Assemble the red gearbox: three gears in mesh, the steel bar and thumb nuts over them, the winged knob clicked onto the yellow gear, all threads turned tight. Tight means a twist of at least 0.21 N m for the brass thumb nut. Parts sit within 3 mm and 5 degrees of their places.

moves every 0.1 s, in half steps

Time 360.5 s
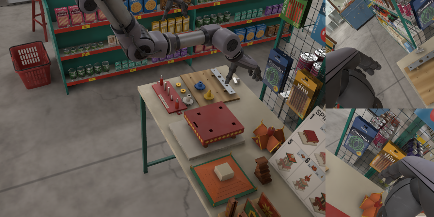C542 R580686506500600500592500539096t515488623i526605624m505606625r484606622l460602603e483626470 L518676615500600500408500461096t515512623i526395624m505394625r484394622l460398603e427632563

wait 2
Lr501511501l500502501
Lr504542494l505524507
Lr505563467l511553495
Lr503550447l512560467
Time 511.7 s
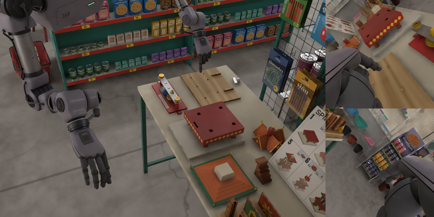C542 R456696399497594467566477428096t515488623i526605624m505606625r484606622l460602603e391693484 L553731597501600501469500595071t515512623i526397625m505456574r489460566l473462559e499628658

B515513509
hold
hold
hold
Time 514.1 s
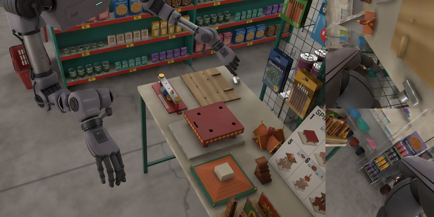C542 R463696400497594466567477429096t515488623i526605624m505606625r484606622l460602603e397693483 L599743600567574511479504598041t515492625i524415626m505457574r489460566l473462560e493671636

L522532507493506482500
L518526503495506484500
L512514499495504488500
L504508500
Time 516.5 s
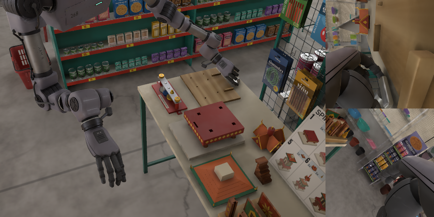C542 R463696400497594467567477429096t515488623i526605624m505606625r484606622l460602603e397693483 L603759601576565505484512598039t514492625i524419626m505457574r489460566l473462560e506672620

Li499505500
Lt501498500i499505500
Lt501497500i499505500
Li500501500
Lt501495500i499506499
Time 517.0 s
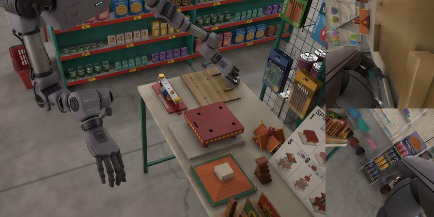C542 R463696400497594467567477429096t515488623i526605624m505606625r484606622l460602603e397693483 L603759601576565505484512598035t514490625i523424626m505457574r489460566l473462560e506672620

Lt502484498i499516496m500500497r500500497l500500497
Lt503473496i498526492
Lt503471495i498527492m500500497r500500497
Lt503469494i497529491m500500497r500500497l500500498
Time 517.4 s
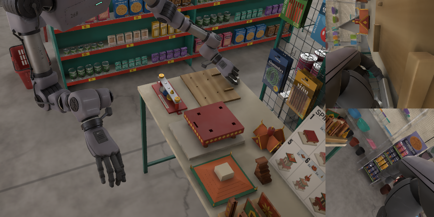C542 R463696400497594467567477429096t515488623i526605624m505606625r484606622l460602603e397693483 L603759601576565505484512598032t513489624i523427625m505456571r489460563l473462557e507672620

Lm500500497r500500497l500500498
Lt505470494m500500497r500500497l500500498
L500498500t506470494m500500497r500500497l500500498
L500488502
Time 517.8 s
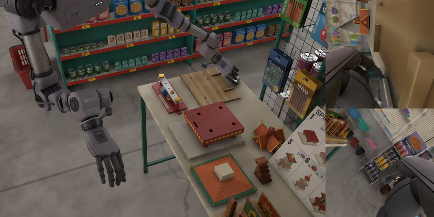C542 R463696400497594467567477429096t515488623i526605624m505606625r484606622l460602603e397693483 L603759600575565505484512598032t512488624i523426626m505456567r489460559l473462554e506672620

L500478502m500500497r500499497l500499498
L496476500498500502500
L490478495496498504500m500500497l500499498
L471470486489498513500t506471494m500499498r500499499
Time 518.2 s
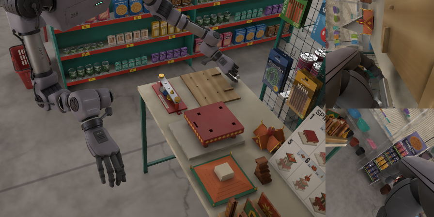C542 R463696400497594467567477429096t515488623i526605624m505606625r484606622l460602603e397693483 L602754600574567504483513598032t512488624i523426626m505456564r488459557l473461552e502672627

L446460475479496521500
L426456467470494530500m500499499r500498499l500499499
L417458459464492538500
L417460455461490545500
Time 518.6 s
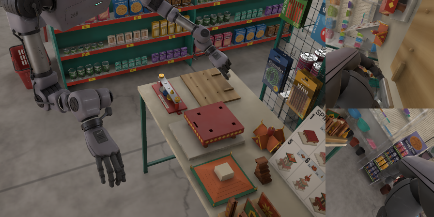C542 R463696400497594467567477429096t515488623i526605624m505606625r484606622l460602603e397693483 L586746593556582491473528592033t513488624i523426626m505455563r488457556l472460551e491668641

L417464457459488549500
L417470459459486553500
L421474463460486557500
L425476463462486557500
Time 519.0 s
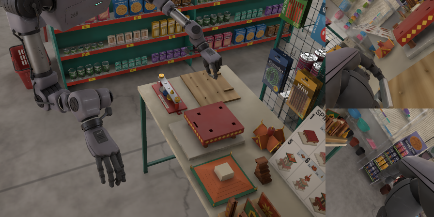C542 R463696400497594467567477429096t515488623i526605624m505606625r484606622l460602603e397693483 L568741584525592470452538579033t513488624i523426626m505455563r488457556l472460551e487661651

L427478463464486556500
L426482465468486558500
L423484463470486560500
L423486463472488560500
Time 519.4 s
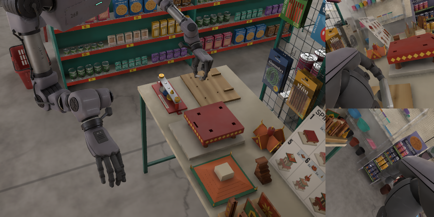C542 R463696400497594467567477429096t515488623i526605624m505606625r484606622l460602603e397693483 L551737576491587451430530565033t513488624i523426626m505455563r488457556l472460551e486656655

L421488461474488560500
L419490459476490560500
L411492458478492562500
L409496456480494557500
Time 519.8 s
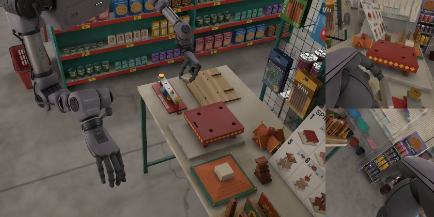C542 R463696400497594467567477429096t515488623i526605624m505606625r484606622l460602603e397693483 L532734567462566436417506556033t513488624i523426626m505455563r488457556l472460551e482657656

L413502457483494549500
L428510465488496537500
L448514475493498522500
L473514488497500512500
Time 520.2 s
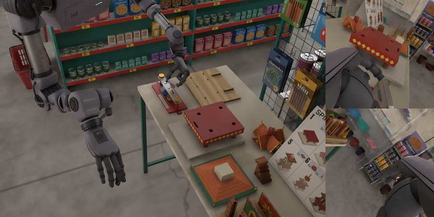C542 R463696400497594466567477429096t515488623i526605624m505606625r484606622l460602603e397693483 L517736560450551430416491554033t513488624i523426626m505455563r488457556l472460551e472664653

L492510497
L500508500
L502506500
hold
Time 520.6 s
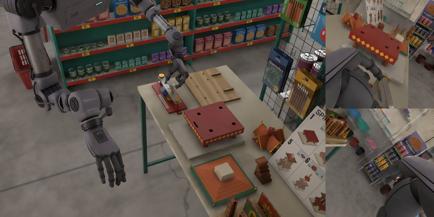C542 R463696400497594467567477429096t515488623i526605624m505606625r484606622l460602603e397693483 L517737560449550430416490554033t513488624i523426626m505455563r488457556l472460551e470666652

hold
hold
L502502500502500502500
L504502496506500504500
L504504496508500503500
